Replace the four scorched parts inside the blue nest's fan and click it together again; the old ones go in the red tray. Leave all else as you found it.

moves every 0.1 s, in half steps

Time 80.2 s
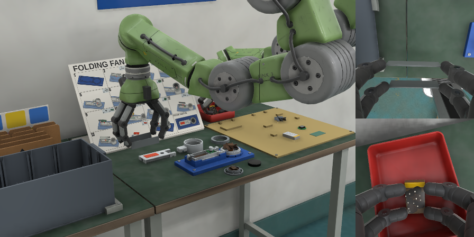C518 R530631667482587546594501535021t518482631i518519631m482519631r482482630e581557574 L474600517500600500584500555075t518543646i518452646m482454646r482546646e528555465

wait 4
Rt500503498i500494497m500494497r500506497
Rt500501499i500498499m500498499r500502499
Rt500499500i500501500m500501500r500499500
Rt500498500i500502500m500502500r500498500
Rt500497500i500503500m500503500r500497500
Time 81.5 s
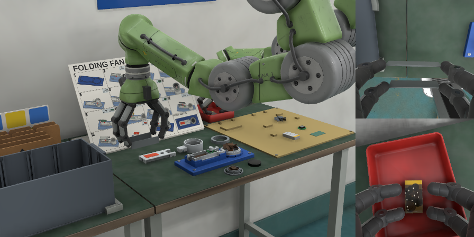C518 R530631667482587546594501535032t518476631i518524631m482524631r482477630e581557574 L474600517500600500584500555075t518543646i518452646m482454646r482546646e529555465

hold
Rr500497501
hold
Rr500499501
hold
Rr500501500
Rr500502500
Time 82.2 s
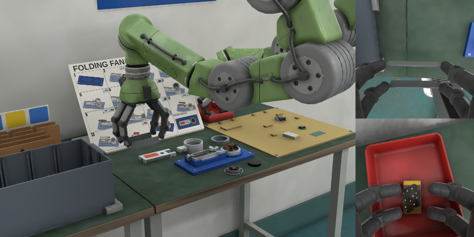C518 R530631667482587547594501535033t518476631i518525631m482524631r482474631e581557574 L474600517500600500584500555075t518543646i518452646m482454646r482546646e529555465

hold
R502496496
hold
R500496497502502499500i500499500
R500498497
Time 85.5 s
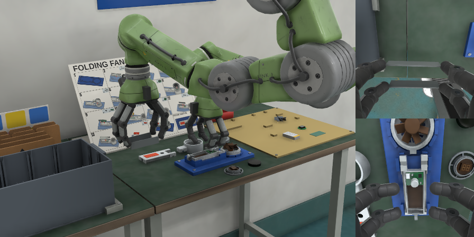C518 R516623556497600498554500416037t519474631i518527631m482526631r482473631e589575530 L474600517500600500584500555075t518543646i518452646m482454646r482546646e528555465

hold
hold
hold
hold
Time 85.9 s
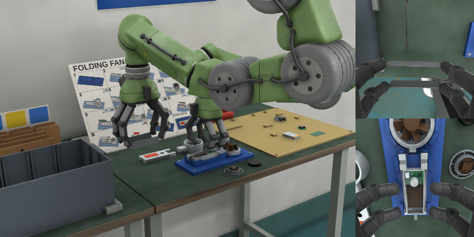C518 R516624555496600498554500416037t519474631i518527631m482526631r482473631e589575530 L474600517500600500584500555075t518543646i518452646m482454646r482546646e528555465

R500500500
R501500502
hold
R503500500
hold
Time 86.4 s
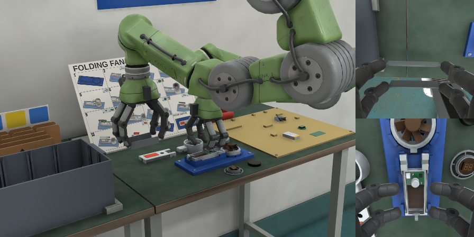C518 R516624556496600498554500416037t519474631i518527631m482526631r482473631e589575530 L474600517500600500584500555075t518543646i518452646m482454646r482546646e528555465

hold
R502506499
R503520497
R504530499
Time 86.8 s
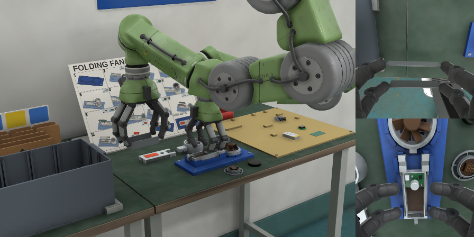C518 R516626556496600497554500416037t519474631i518527631m482526631r482473631e590576530 L474600517500600500584500555075t518543646i518452646m482454646r482546646e528555465

R503532500
R503522500
hold
R502500499
hold
Rt500502500i500499500m500499500r500501500
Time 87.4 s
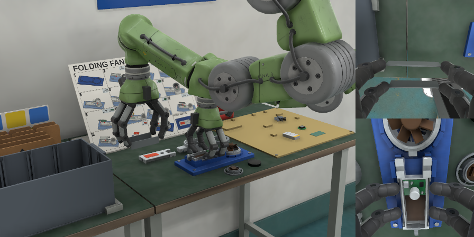C518 R516631556496600498554500416037t519474631i518527631m482526631r482473631e590577529 L474600517500600500584500555075t518543646i518452646m482454646r482546646e528555465

Rt500506500i500494500m500495500r500505500
hold
Ri500494500m500495500r500505500
Rt500498499i500498499m500499499r500501499
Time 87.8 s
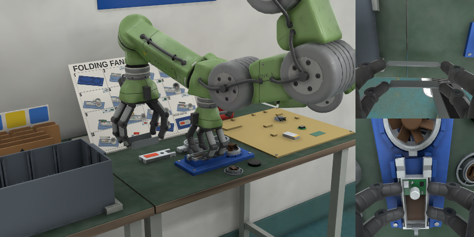C518 R516631556496600498554500416029t519478632i518523632m482523631r482477631e590577529 L474600517500600500584500555075t518543646i518452646m482454646r482546646e528555465

Rt500500498i500495497m500495498r500504498
Rt500503497i500493496m500493496r500506497
Ri500494497m500494497
Ri500495498m500495498
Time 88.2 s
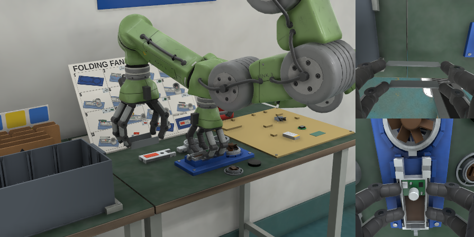C518 R516631556496600498554500416028t519477630i518521630m482522630r482478630e590577529 L474600517501600500584500555075t518543646i518452646m482454646r482546646e528555465

hold
hold
R502496499
R502494499
R503490500
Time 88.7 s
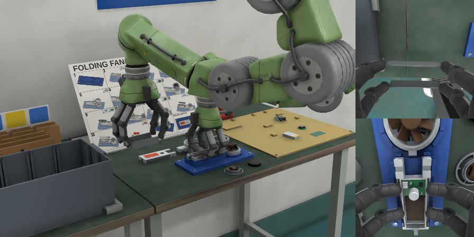C518 R516630556496600498554500416028t519477630i518521630m482522630r482478630e590577529 L474600517500600500584500555075t518543646i518452646m482454646r482546646e528555465

R503488500
R502484499
R502484499
R502488499
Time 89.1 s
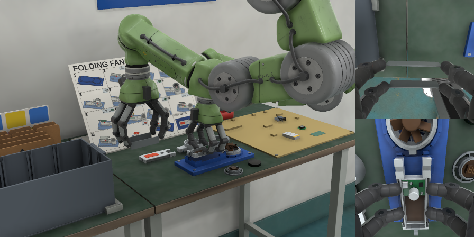C518 R516627556496600498554500416028t519477630i518521630m482522630r482478630e590576529 L474600517500600500584500555075t518543646i518452646m482454646r482546646e528555465

hold
hold
hold
R503472503
R509448511502498499500
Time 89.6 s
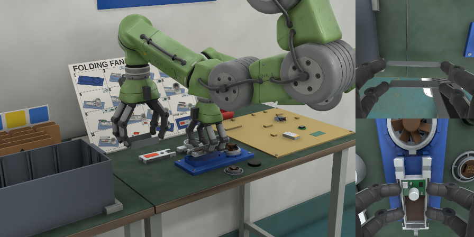C518 R516625556496600497554500416028t519477630i518521630m482522630r482478630e590576530 L474600517501600500584500555075t518543646i518452646m482454646r482546646e528555465

R525440542512486495500
R543450573522472492500
R554460596528464490500
R559466605531462487500
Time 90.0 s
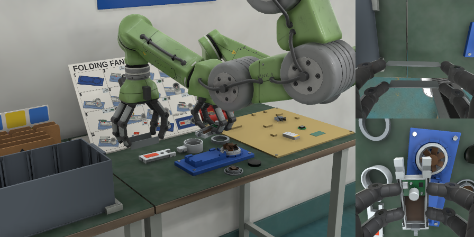C518 R524615569499600510567508426028t519477630i518521630m482522630r482478630e592571531 L474600517501600500584499555075t518543646i518452646m482454646r482546646e528555465

R560470609533462486500
R561470608533462486500t499502500i500496499
R561470608534462487500
R561470608534462487500e527500501
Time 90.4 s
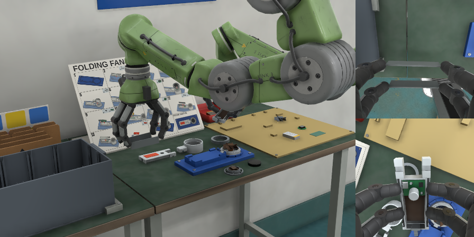C518 R536608593502595532585515450029t518477630i518522630m482522630r482478630e597570532 L474600517501600500584499555075t518543646i518452646m482454646r482546646e528555465

R558472608534462487500e527504501
R551474611534462487500e523506502
R531488618531466490500
R506500623526470491500
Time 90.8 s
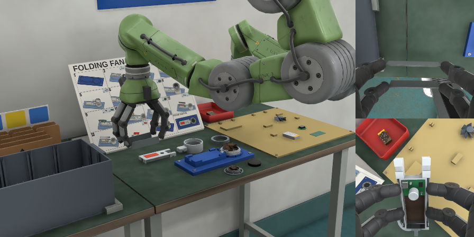C518 R545604616498586551596515477029t518477630i518521630m482522630r482478630e600571533 L474600517500600500584500555075t518543646i518452646m482454646r482546646e528555465

R488512622525472492500
R478516623525472492500
R475518623523474494500
R475516623523474494500
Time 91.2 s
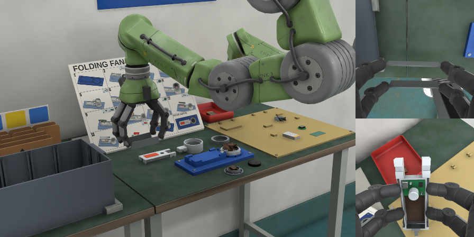C518 R542606639494578562599511496029t518477631i518521630m482522630r482478630e595571544 L474600517500600500584500555075t518543646i518452646m482454646r482546646e528555465

R473518621523474494500
R475518620523474494500
R475516614522476495500
R478514604520476496500
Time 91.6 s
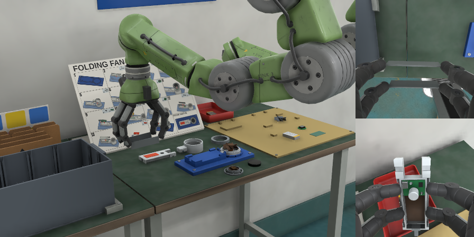C518 R536611668485568572598504517029t518477631i518521630m482522630r482478630e589568559 L474600517500600500584500555075t518543646i518452646m482454646r482546646e528555465

R481510581516482497500
R488506554512488498500
R495500525
R499498506504496502500
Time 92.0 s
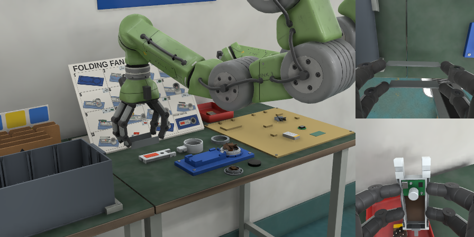C518 R533612681480563575596500526029t518477631i518521630m482522630r482478630e586563568 L474600517500600500584500555075t518543646i518452646m482454646r482546646e529555465

R500498497501498502500
hold
hold
hold
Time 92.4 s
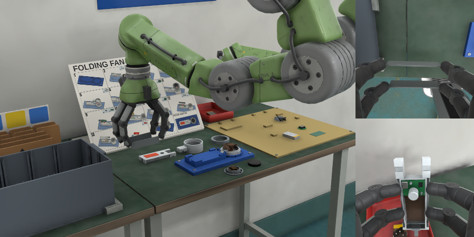C518 R533612681479562575596500527029t518477631i518521630m482522630r482478630e586563568 L474600517500600500584500555075t518543646i518452646m482454646r482546646e529555465

hold
hold
R502502493514500504500t501503498i499496499r499506497
R501510489526500507500
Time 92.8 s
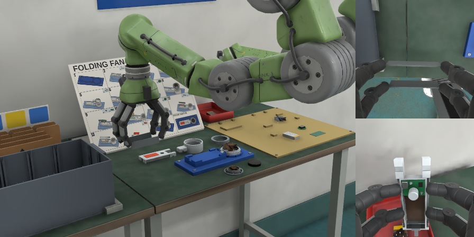C518 R533612681478559577596500527029t518477630i518521630m482522630r482478630e586565567 L474600517500600500584500555075t518543646i518452646m482454646r482546646e529555465

R503518482536500509500
R503514482540500511500
R502516480537500510500
R500510484532500510500
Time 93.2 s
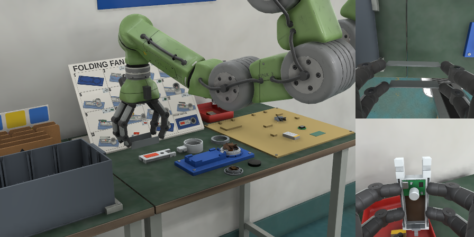C518 R533615678475536590596500527028t519477630i518522631m482522630r482478630e590574559 L474600517500600500584500555075t518543646i518452646m482454646r482546646e528555465

R503508487529500510500
R504506486528500508500
R504506486525500508500
R504504486524500506500
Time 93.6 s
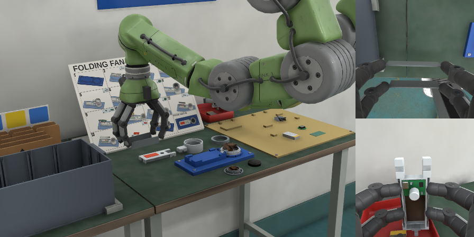C518 R533617677474519595596500527028t519477630i518522631m482522630r482478630e590578557 L474600517500600500584500555075t518543646i518452646m482454646r482546646e528555465

R506504485525500508500
R504504483528500508500
R502502483525498508500
R498498488
